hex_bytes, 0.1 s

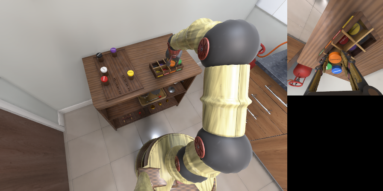R 212 696 645, 16 93 34, -90 -1 44, 45. Camera 1536, 0 88 47, 100 0 0

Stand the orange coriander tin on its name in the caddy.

800800800800800800941
